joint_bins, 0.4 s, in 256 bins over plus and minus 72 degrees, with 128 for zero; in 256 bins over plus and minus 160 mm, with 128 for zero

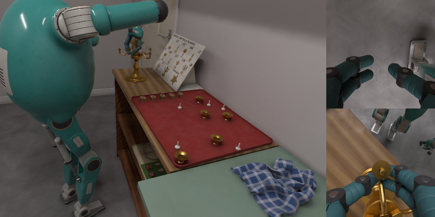R joints 102 36 -81 86 115 -91 -48, 403 -21 1009, -28 0 -96, -44 89 13, 2, tips 0 -10 145, 12 9 147, -12 9 146. L joints 24 44 -98 70 -158 27 -8, 130 330 427, 1 0 -100, 0 -100 0, 20, tips 0 19 146, 12 -18 147, -12 -18 147. Torso joints 487. Base. Camera -338 -1010 1314, 64 60 -48, 71 -70 8

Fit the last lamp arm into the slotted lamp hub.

127 128 128 128 127 128 127 0 128 128 128 128 128 128 128 128 128 128 128 128 128 128 128 128 41 128 128 128 128 128 128 128 128 128 128 128 128 128
